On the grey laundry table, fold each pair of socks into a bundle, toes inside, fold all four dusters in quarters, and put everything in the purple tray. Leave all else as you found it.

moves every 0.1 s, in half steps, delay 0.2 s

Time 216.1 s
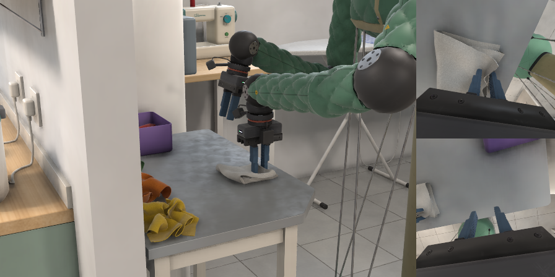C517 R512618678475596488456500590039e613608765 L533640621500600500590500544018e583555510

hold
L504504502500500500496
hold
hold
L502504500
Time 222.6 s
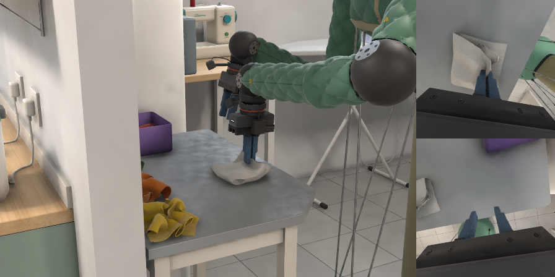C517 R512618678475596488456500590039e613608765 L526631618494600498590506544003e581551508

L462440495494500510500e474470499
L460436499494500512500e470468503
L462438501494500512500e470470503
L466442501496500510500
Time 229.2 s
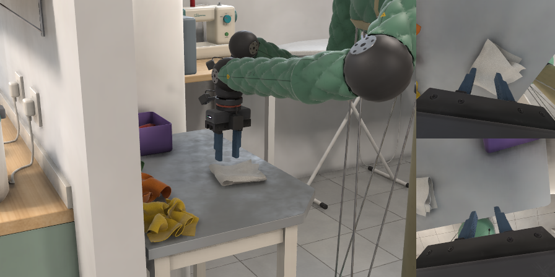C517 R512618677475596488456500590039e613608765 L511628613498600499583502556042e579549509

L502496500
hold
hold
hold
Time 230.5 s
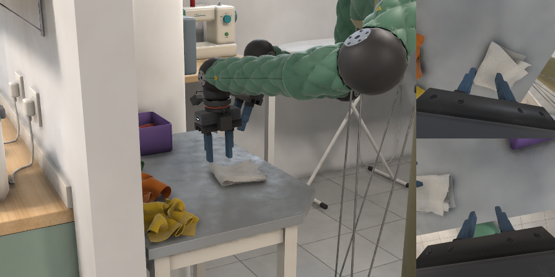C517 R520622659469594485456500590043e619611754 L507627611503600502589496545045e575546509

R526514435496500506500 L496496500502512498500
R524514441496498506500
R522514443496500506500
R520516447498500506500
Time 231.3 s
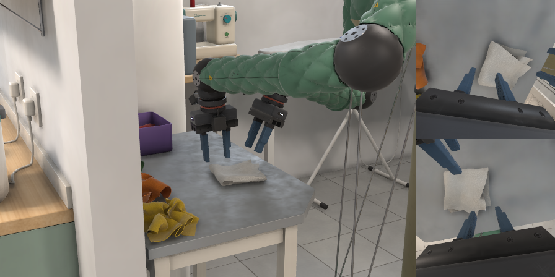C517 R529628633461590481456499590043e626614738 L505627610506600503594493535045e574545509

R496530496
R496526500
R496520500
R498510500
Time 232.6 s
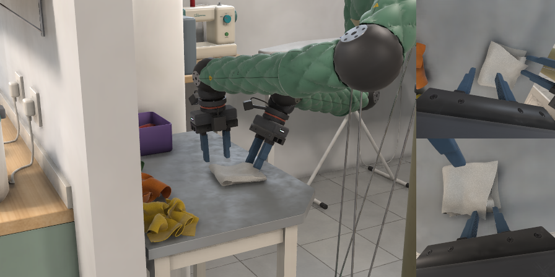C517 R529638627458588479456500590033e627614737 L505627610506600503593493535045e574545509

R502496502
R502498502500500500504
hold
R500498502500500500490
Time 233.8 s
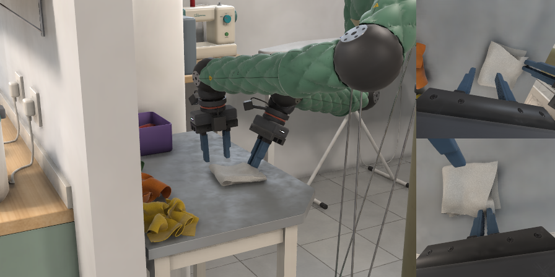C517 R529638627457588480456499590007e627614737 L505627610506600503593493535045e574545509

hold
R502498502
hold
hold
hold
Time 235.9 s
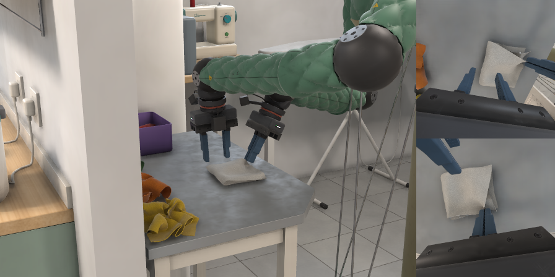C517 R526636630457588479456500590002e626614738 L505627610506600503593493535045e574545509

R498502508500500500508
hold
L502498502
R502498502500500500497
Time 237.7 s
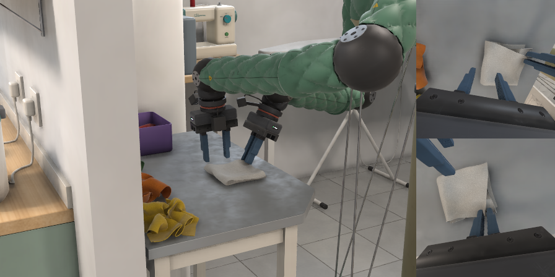C517 R525637631458588479456500590009e625614739 L505627610506600503593493535045e574545509

R502490510
R499482520500500500504
R497476530
R497472538
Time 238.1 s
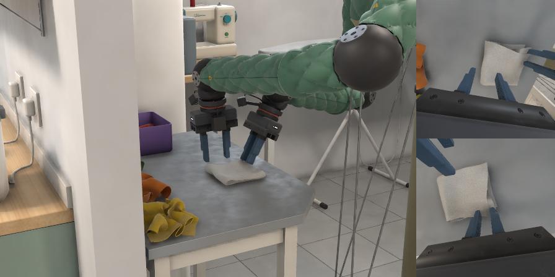C517 R525636632458588480456500590021e625614740 L505627610506600503593493535045e574545509

R494470548502500496500
R490468558504500492505
R484468567504500490500e467492535
R481470575504500490503e467490541
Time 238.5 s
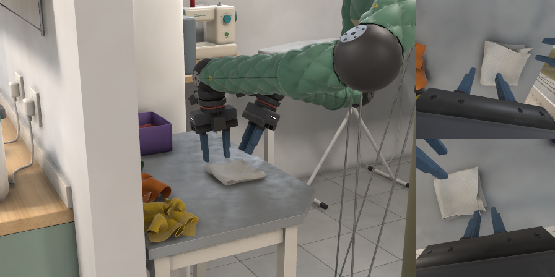C517 R524631639459589480456500590025e625613745 L505627610506600503593493535045e574545509

R477468583504500490500
R477468585504500488503
R479470581506500490500
R479474573506500490503
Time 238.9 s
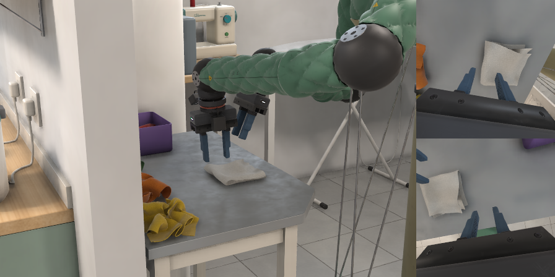C517 R520625655465592483456500590033e620611754 L505627610506600503593493535045e574545509

R484478557504500490500
R488482546504500490500
R495490526504500494500
hold
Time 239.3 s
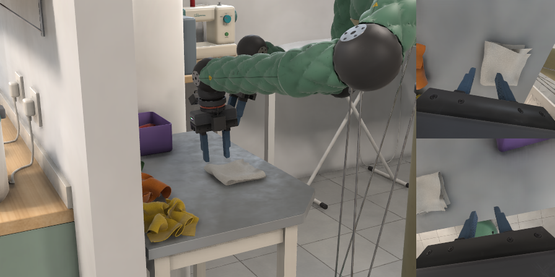C517 R515619670473595486456500590039e615608762 L505627610506600503593493535045e574545509

R502498500
hold
hold
hold
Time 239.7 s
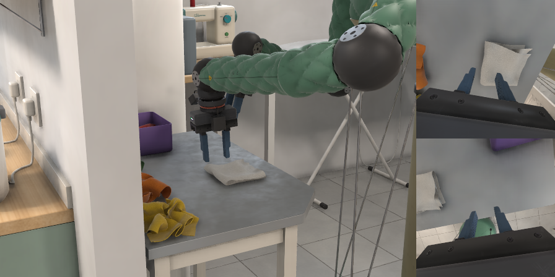C517 R514618673475596488456500590039e613608763 L505627610506600503593493535045e574545509

hold
R502500500
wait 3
L504506502498496502497
L508516506498492504500
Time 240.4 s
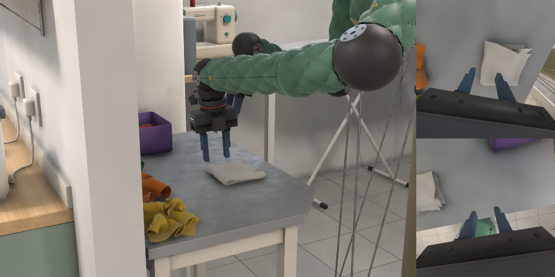C517 R514618673475596488456500590039e613608763 L505627610506600503593493535045e574545509

L510526508498492506500
L510528508498492506496
L510530506498490506500
L506530504498490506500
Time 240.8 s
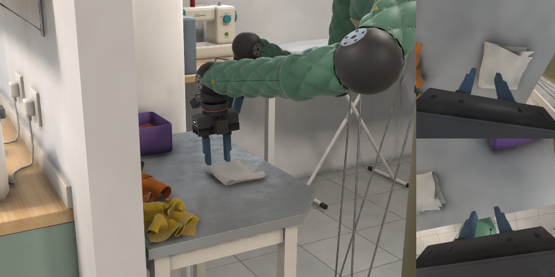C517 R514618673475596488456500590039e613608763 L506631611504600502592496539042e575547510

L504532502
L502528500
L502516500
L502504502
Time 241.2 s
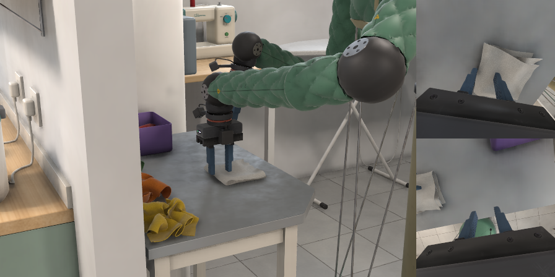C517 R514618673475596488456500590039e613608763 L507638612500600500590500544038e576551512

hold
L502500502500500500490
L502500502500500500490
L502500502500500502490
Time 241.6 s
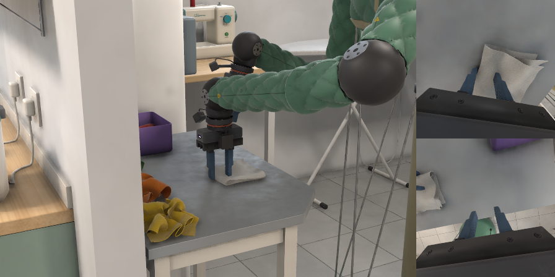C517 R514618673475596488456500590039e613608763 L507640612500600501590500544038e577552512

L502500500500500502503
L502500500500500500496
hold
hold
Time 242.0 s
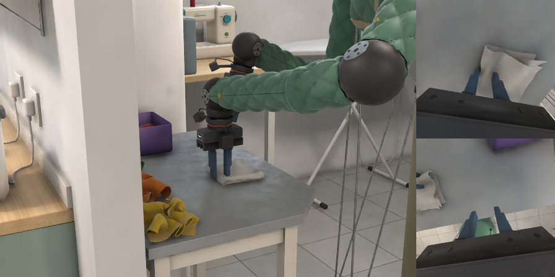C517 R514618673475596488456500590039e613608763 L507640612500600501590500544028e577552512

hold
hold
hold
L502500500498500500490
L502500500498500500490
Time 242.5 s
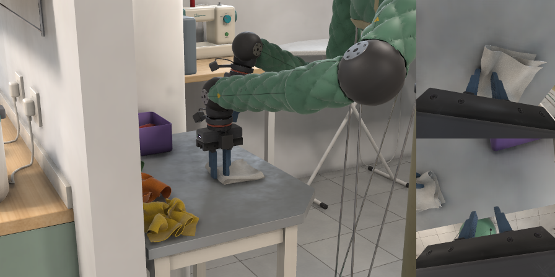C517 R514618673475596488456500590039e613608763 L507640612500600501590500544025e577552512

L502500502500500502504
hold
L504500500500500500496
hold
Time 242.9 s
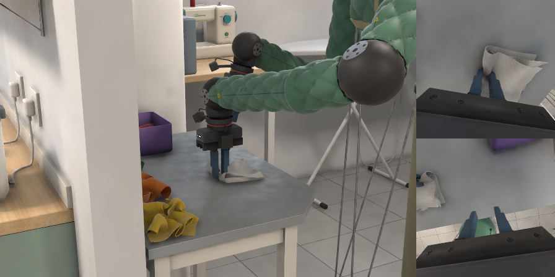C517 R514618673475596488456500590039e613608763 L507640612500600500590500544015e577552512

hold
hold
L502500502500500500494
L502500502500500500494
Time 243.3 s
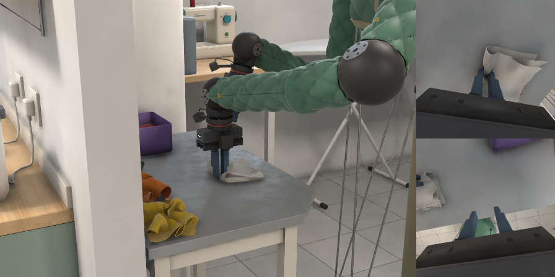C517 R514618673475596488456500590039e613608763 L507640612500600500590500545012e577552512

L502500502500500500505
hold
L502500500500500500495
hold
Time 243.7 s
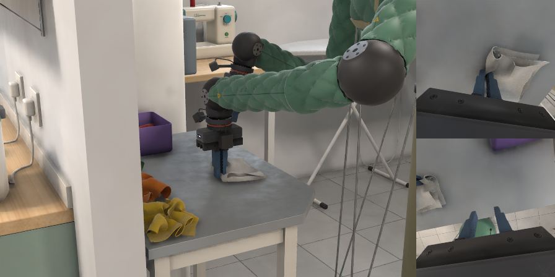C517 R514618673475596488456500590039e613608763 L507640612500600500590500545006e577552512

hold
hold
L504500502
hold
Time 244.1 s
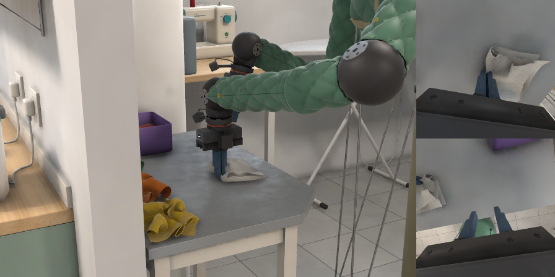C517 R514618673475596488456500590039e613608763 L507640612500600500590500545002e577552512

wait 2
L510488504500500502500
L520476511498500506500e498492496
L526466513498500506500e496488494
L528460513496500506500
L522456513496500506500
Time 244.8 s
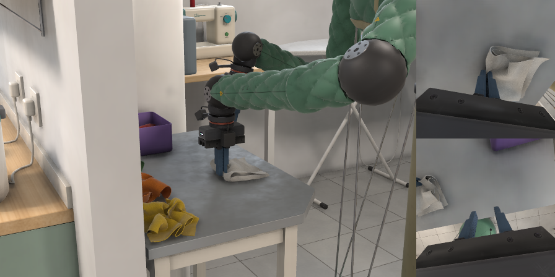C517 R514618673475596488456500590039e613608763 L509638613498600500589502545002e577551512

L516452513498500506500
L506446510496500508500
L498442510494500512500
L489436516494500512500
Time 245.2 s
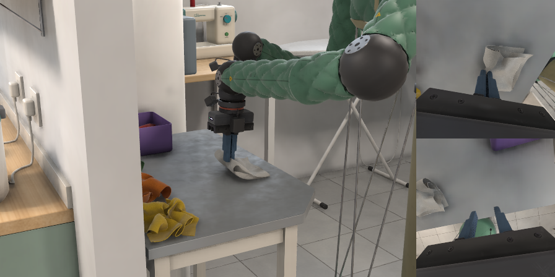C517 R515618673475596488456500590039e613608763 L513629616494600497589507545002e577549510

L485428520494502512500
L483428521494500512500
L483434519494500514500e466476513
L485446518494500514500
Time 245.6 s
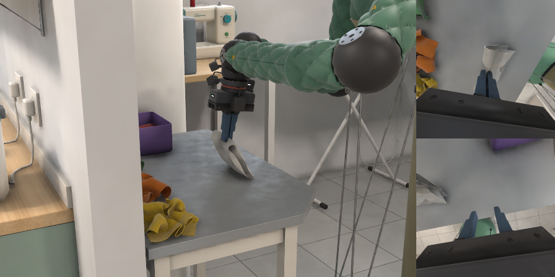C517 R514618673475596488456500590039e613608763 L511616619485599493588516544002e573545510

L490458514494500512500
L496474508
hold
hold
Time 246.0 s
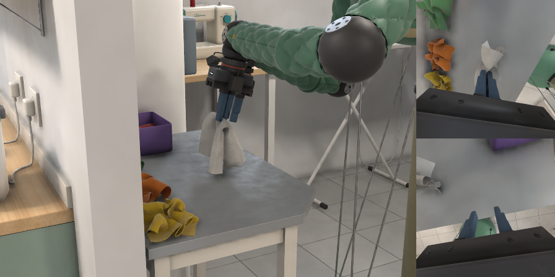C517 R514618673475596488456500590039e613608763 L508604622476596488586526543002e567541513

L502498498500500502500
hold
hold
hold
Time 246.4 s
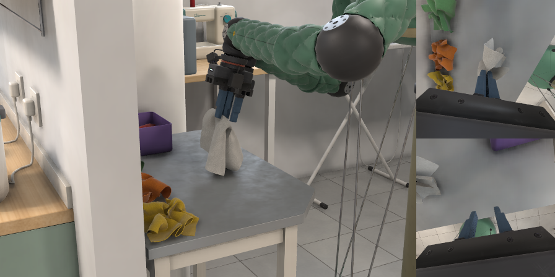C517 R514618673475596488456500590039e613608763 L508603623476596488586527543002e567541513

hold
hold
hold
hold
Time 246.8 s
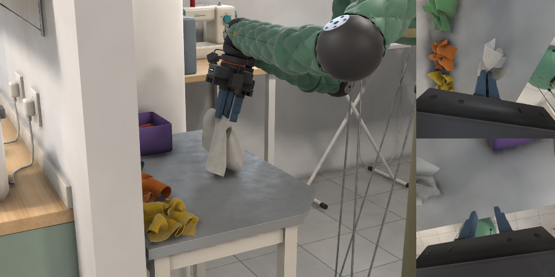C517 R514618673475596488456500590039e613608763 L508603623475596488586528543002e567541513

hold
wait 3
L504512498502494496500
L504526494504488490500
L504536492506484490500
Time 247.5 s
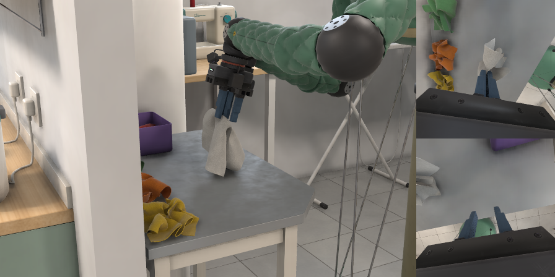C517 R514618673475596488456500590039e613608763 L508603623475596488586528543002e567541513

L504538490506484490500
L508544486506484490500
L507542484506484490500
L511542478504484488500
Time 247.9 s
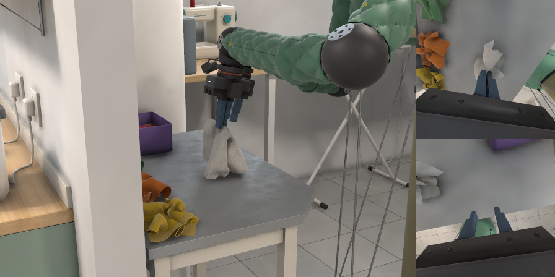C517 R514618673475596488456500590039e613608763 L508611621484598490583519553002e570546513

L513542470500484486500e514510496
L517544461498482486500
L520546457498482486500
L522542455498484486500
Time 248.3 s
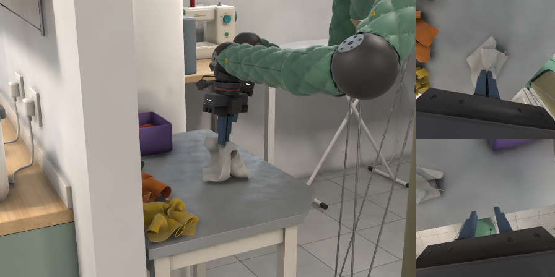C517 R514618673475596488456500590039e613608763 L510621616494599491577511563002e574549512

L520536457496484486500
L517528467497482484500
L511518478498484486513
L504506490498490492500
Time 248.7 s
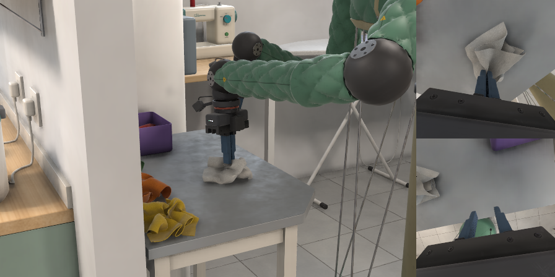C517 R514618673475596488456500590039e613608763 L514630607506599489569504572002e579552510

hold
hold
L502496500500500500515
hold
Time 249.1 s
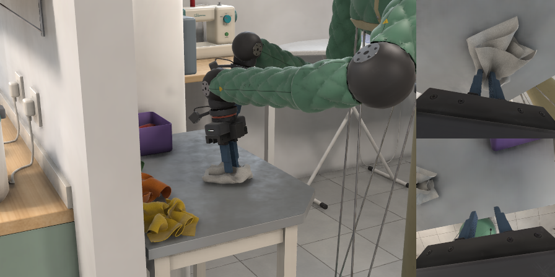C517 R514618673475596488456500590039e613608763 L515633604513599489564500577015e580553510

L502496500500498500500
L498492498502488504500
L490484492504474508503
L483474483504466508500
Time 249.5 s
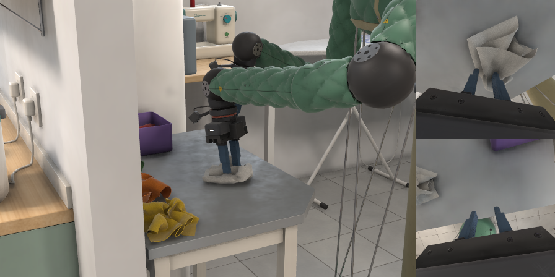C517 R514618673475596488456500590039e613608763 L515633603514598489563500578030e580553510

L477466477504466508500
L473460473504468510500e509484482
L469454471502466510503
L469454473504466508500
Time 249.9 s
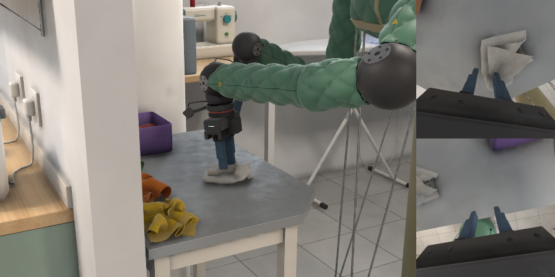C517 R514618673475596488456500590039e613608763 L511628600510599494545501589033e584553507

L471458475504466508500
L477466479504468510500
L484474485504470508500
L492484492502480504500
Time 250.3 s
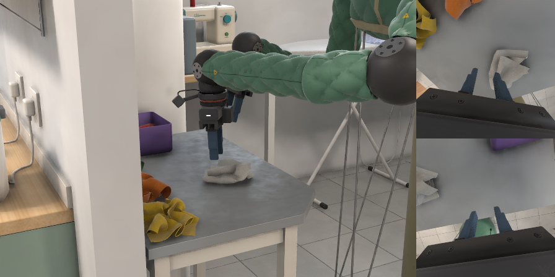C517 R514618673475596488456500590039e613608763 L504619594504600498521501598036e587550503

L496492498500494502503
hold
hold
hold
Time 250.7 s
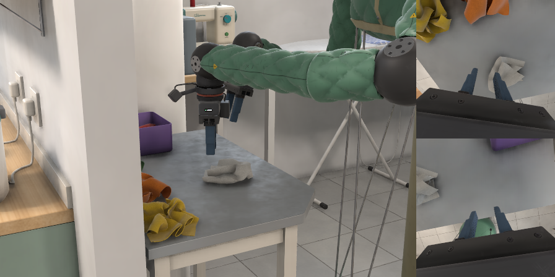C517 R515618673475596488456500590039e613608763 L502616592500600500506499600039e589550502

hold
R500498486500498500500 L496496500500492500500
R501500470500494498500 L490496498500486500500
R497502458500494498500 L484496495500486500500
R496500452500494500500 L482496495500486500500
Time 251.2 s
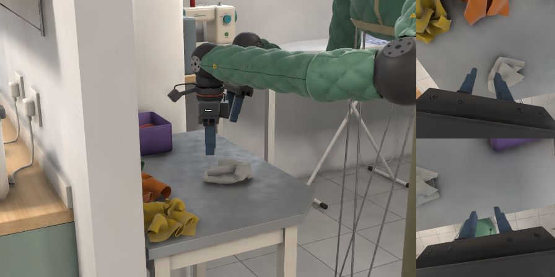C517 R514618673475596488455500590039e612608762 L502616592500600500506500600039e589550502

R498502448502494500500 L480496495500484500500
R498502444502494498500 L478494495500484500500
R498502442500494498500 L478494495500484502500
R498502438500494498500 L478494497498484502500
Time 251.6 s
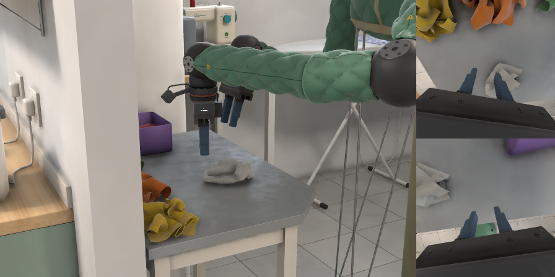C517 R514619663477596487451500587039e607610755 L498616591500600501495499600039e588551503

R498504440500494498500 L480496497498484500500
R498504440500494500500 L480494497500484500500
R498506446500494500500 L486494498500484500500
R498506450500492498500 L490496498500486500500
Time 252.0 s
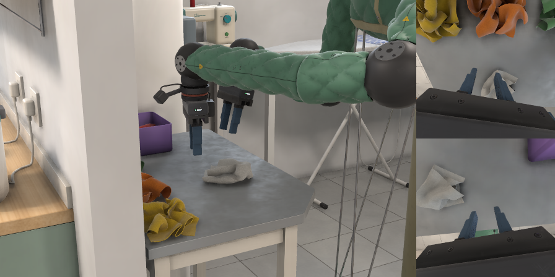C517 R513621648479597487447499585039e601612745 L492615589500600500481500598039e586552505

R502510452500492498500 L496496500500492500500
R502514454498492500500
R502518454498490502500 L502496504
R501520458500490500500
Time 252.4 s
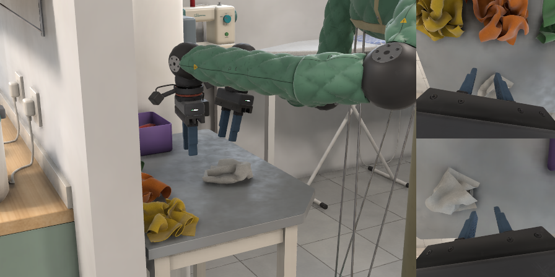C517 R512623637480597487443499582039e597613736 L490615588500600500472500596039e585552506

R499522466500490500500
R499524476498492500500
R496528490498496500500
R496528496
